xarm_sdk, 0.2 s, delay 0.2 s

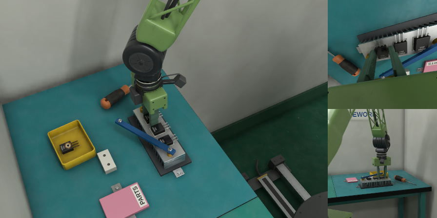R 766 -32 44, 0 0 -100, -60 80 0, 33. Base. Camera 625 533 769, 12 -64 -76, -99 -17 -1
arm.set_servo_cartesian([765.9, -31.6, 44.2, -180.0, 0.1, -142.9])
arm.set_gripper_position(268)
base.move(0.0, 0.0, 0.0)

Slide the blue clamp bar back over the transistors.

arm.set_servo_cartesian([772.3, -28.3, 104.7, -179.0, -0.3, -140.9])
arm.set_gripper_position(244)
